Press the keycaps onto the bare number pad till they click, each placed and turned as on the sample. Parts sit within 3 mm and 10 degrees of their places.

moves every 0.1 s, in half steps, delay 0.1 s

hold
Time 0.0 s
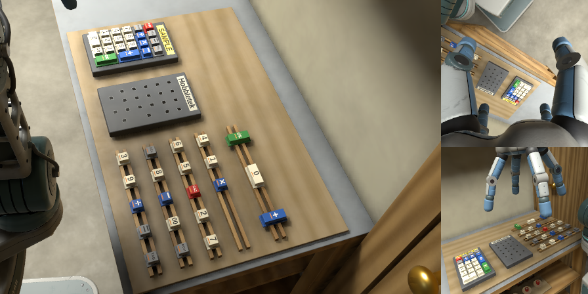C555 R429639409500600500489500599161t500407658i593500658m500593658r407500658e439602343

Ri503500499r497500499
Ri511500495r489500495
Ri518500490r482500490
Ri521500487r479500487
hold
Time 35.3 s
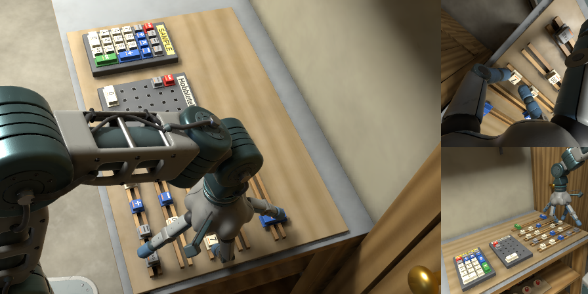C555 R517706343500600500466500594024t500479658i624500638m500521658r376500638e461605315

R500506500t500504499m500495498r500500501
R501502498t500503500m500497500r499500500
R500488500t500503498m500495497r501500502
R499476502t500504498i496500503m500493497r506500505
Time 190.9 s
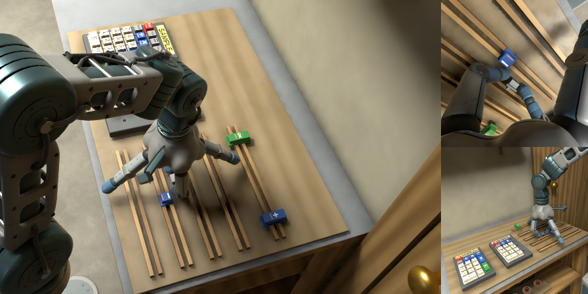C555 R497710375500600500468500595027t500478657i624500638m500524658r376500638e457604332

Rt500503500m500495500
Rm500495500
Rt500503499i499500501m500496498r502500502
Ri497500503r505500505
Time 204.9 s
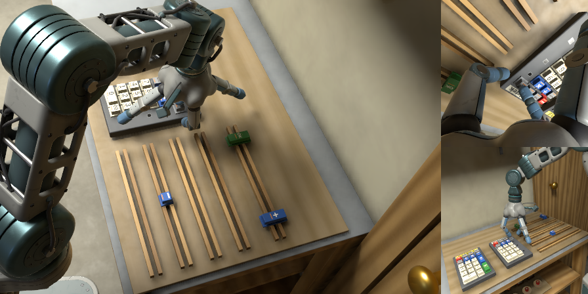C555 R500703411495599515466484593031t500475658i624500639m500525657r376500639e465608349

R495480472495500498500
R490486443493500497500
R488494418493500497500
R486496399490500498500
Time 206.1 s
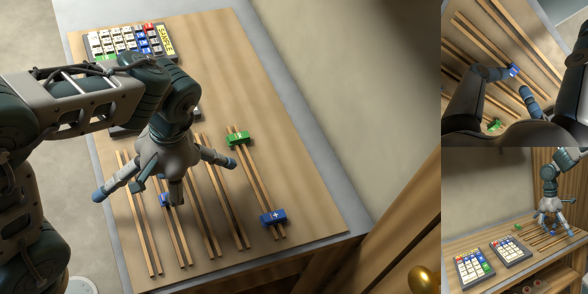C555 R495703366500600501466499594031t500475658i624500638m500525658r376500638e450602321

hold
hold
hold
R501512498t500506500m500494500
R503522499
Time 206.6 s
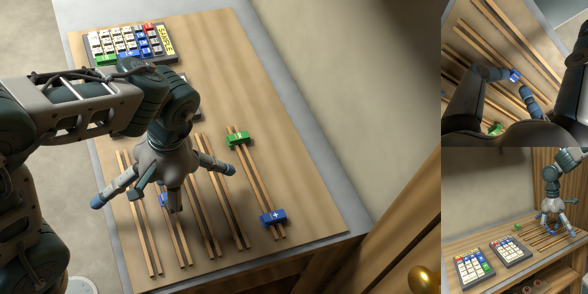C555 R494703364500600500466500594031t500475658i624500638m500525658r376500638e450602320

R501522498t500506500m500494500
R500514500t500503499
Rt500504498i499500501m500494497r501500501
R500502500t500501500i500500499m500499500r500500499
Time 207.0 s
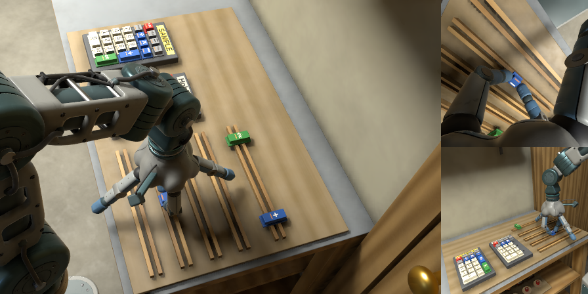C555 R495707364500600500466500594018t500482658i624500638m500519658r376500638e451602322

Rt500503499i499500501m500495498r501500501
R500498500t500504499i495500504m500494498r505500504
R500488500t500504498i493500506r507500506
R500474504
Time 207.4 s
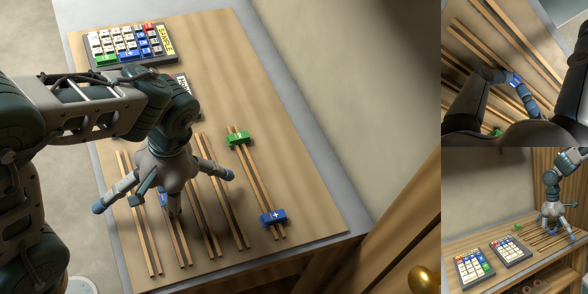C555 R495708364500600500466500594015t500483657i622500640m500517657r378500640e451602322

R499462522502500501500i493500505r507500505
R500458544504500502500i493500505m500494497r507500505
R499466576507500503500i493500505r507500505
R498478602511500505500i494500504r506500504
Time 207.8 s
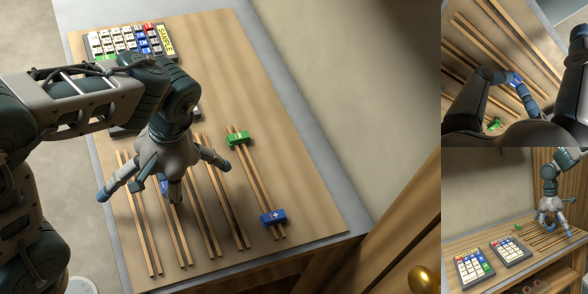C555 R495700368500600502466498594014t500484657i614500646m500517657r386500646e450602321

R498490613514498504500
R497496615515500505500
R495500614515500505500
R497502610515500505500
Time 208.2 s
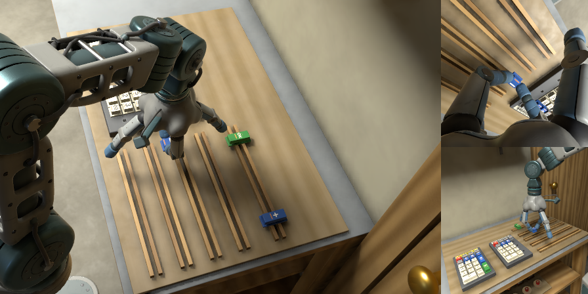C555 R494697391496599510466489594014t500484657i608500650m500517657r392500650e455603333

R499506596514500504500
R498510574510500502500
R500518544506500501500
R499522517
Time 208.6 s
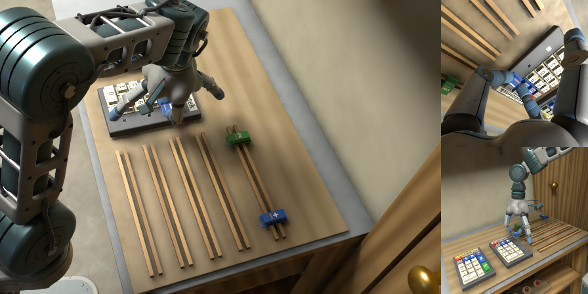C555 R493699411493598518467481592014t500484657i608500650m500517657r392500650e460606345

R501514503
hold
R500500500
hold
hold
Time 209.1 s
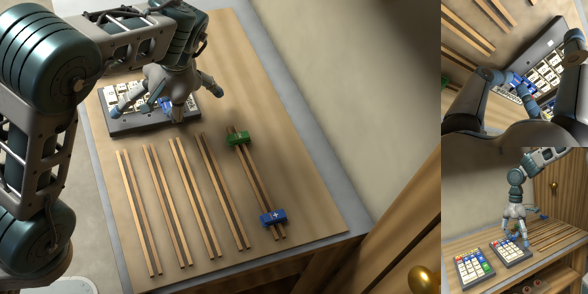C555 R493702413493598519467479592014t500484657i608500650m500517657r392500650e461606347

R500504500
R498508499
R498510499
R501508498
R501506498
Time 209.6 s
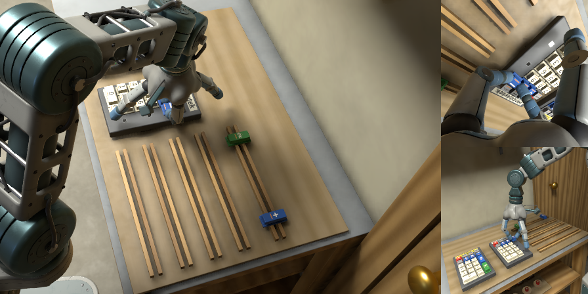C555 R492703413493598519467479592014t500484657i608500650m500517657r392500650e461607347

hold
hold
hold
Rt500502499m500497499
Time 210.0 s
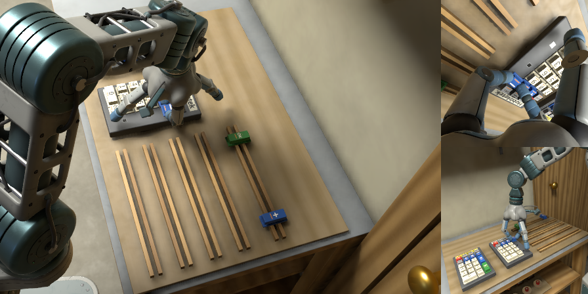C555 R492704413493598520467479592014t500484657i608500650m500517657r392500650e462607348

R500498500t500499500m500500501
Rt500498500m500502500
Rt500496500m500504500
Rt500494500i505500497m500507499r496500497
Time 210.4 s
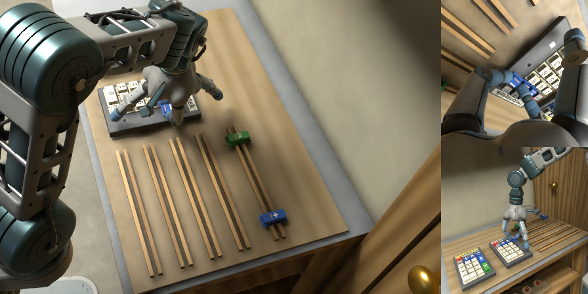C555 R492703413493598519467479592018t500482657i608500650m500518658r392500650e461607348

Ri510500493m500507499r490500493
Ri512500491m500507500r489500492
Ri510500492m500507501r491500493
R500498500t500499500i507500494m500502501r493500494
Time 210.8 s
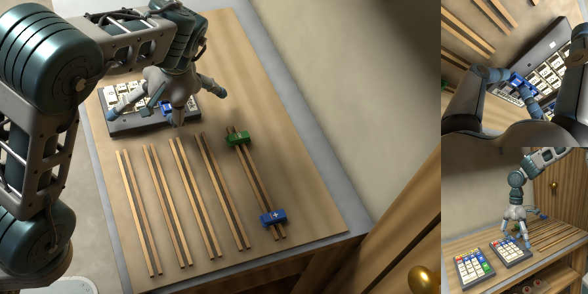C555 R492703413493598519467479592030t500476657i618500643m500525657r383500644e461607348

R501492498498500499500m500499501r495500496
R505490489496500498500i503500498r496500497
R509494475490500498500
R510502474490500498500
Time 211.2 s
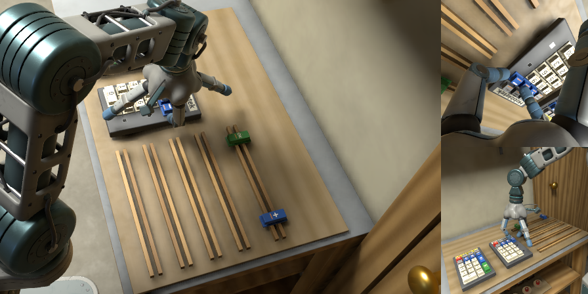C555 R493702412494598518467482592031t500476657i624500638m500525658r376500638e461606347

R504514486
R502520496
R501524498
R502528496
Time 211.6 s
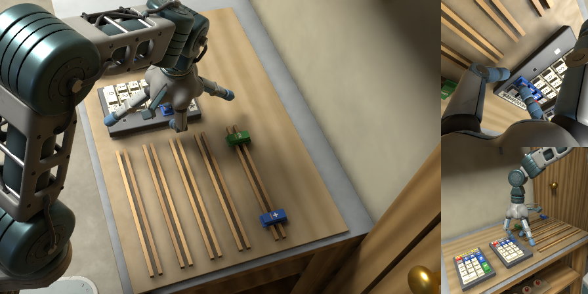C555 R494703409495599515466484593030t500475657i624500638m500524657r376500638e461606347

hold
R501512494
R500492496m500502503
R507480490
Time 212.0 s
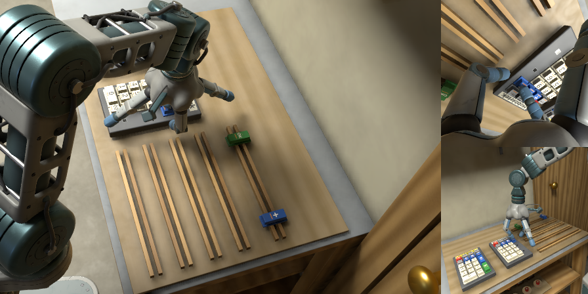C555 R494703409494599516466483593031t500475657i624500638m500525657r376500638e461606347

R521480478495500498500
R541488457495500498500m500499500
R563494438495500498500m500499499
R574496423495500498500
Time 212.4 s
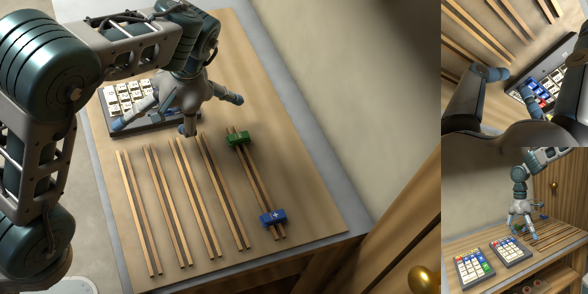C555 R500700403496599512466487593031t500475657i624500638m500525658r376500638e461606344

R575498420493500497500
R577500420492500499500
R577500420492500499500
R578500419493502497500
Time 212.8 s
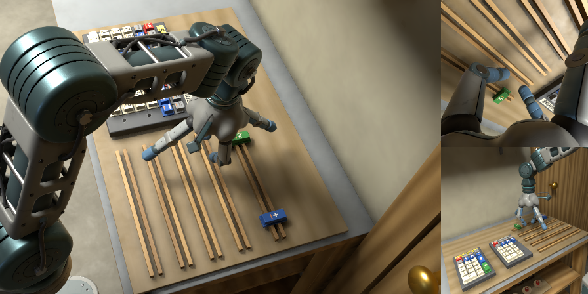C555 R517700386497600508466492594030t500475657i624500638m500524657r376500638e467607339

R575500420493502497500
R574500421495500498500
R577500420495500498500
R570506426493500497500
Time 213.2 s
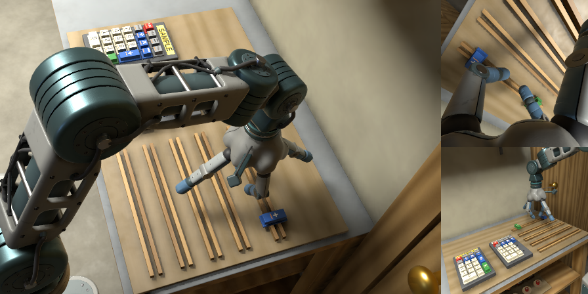C555 R533700370498600504466496594030t500475657i624500638m500524657r376500638e474610334

R557516440
R541520457497500497500
R526516472
R513508486
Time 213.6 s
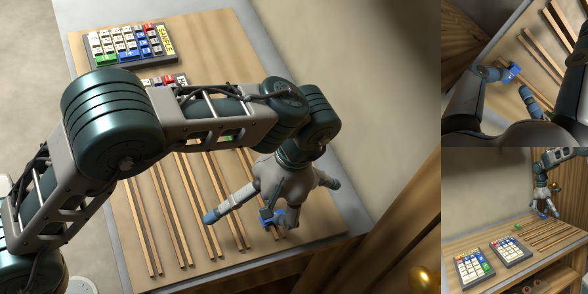C555 R544703358499600501466499594030t500475657i624500638m500524657r376500638e481614332

R506504496
hold
hold
hold
hold
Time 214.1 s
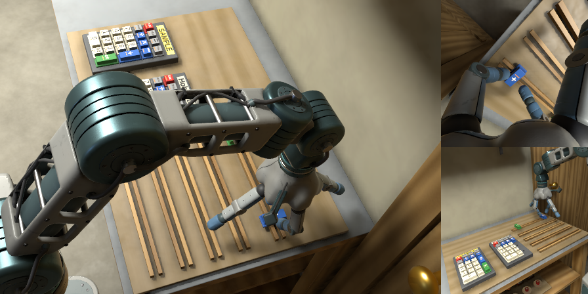C555 R546703357500600501466499594030t500475657i624500638m500524657r376500638e482614331

R500512500t500504500m500495500
R498522499
R498522499t500504500
R500514500t500504500m500495500
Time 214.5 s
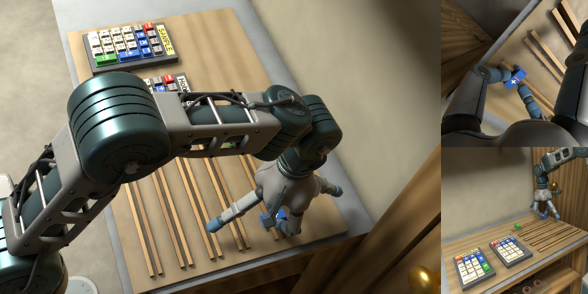C555 R545706357500600500466500594023t500479657i624500638m500521657r376500638e483615331

Rt500504500m500495500
Rt500502500m500499500
Rt500503499i499500501m500495498r501500501
Rt500503498i496500504m500494497r505500504
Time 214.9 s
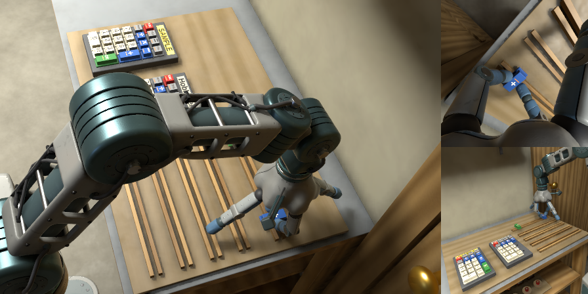C555 R546708357500600501466500594017t500482657i624500638m500518658r376500638e483615331

R500488500t500504498i494500505m500493497r506500506
R497474501i494500506r507500506
R485460513i494500505m500495498r507500505
R470456528502500501500i494500504e473484497
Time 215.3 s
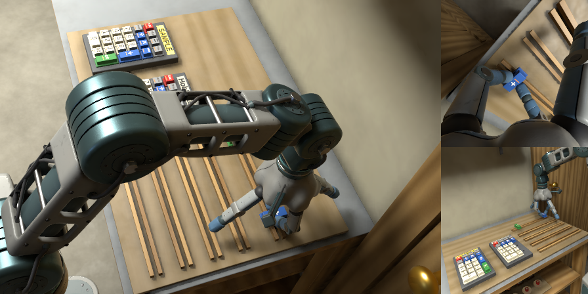C555 R545704357500600501466500594015t500483657i618500644m500516657r382500644e482615331

R445466550505500502500i497500502r504500503
R427478562507500503500i498500501r507500504
R417488573507500503500i495500503r506500504
R417496575507500503500
